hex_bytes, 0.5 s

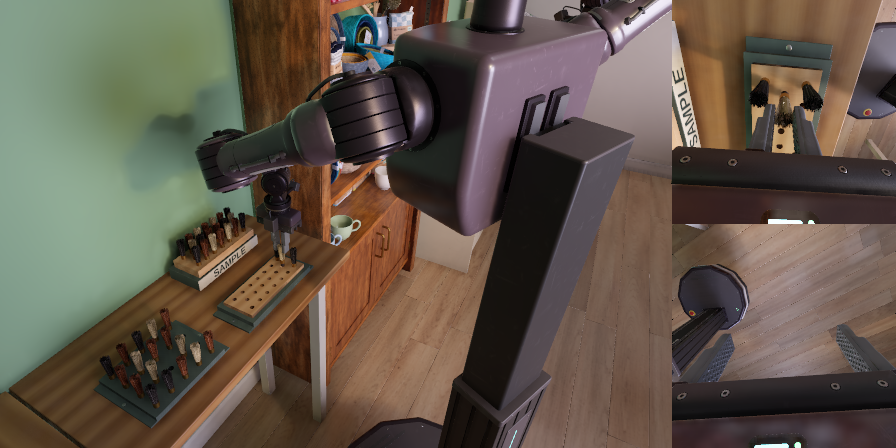R 610 349 1157, 0 100 0, 79 0 61, 110. L -144 743 982, 0 100 0, 87 0 -50, 18. Base. Camera 839, 0 56 83, 100 -1 0

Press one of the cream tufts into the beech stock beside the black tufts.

7F08037FE8008008000007FD809913800800800FFF800800800
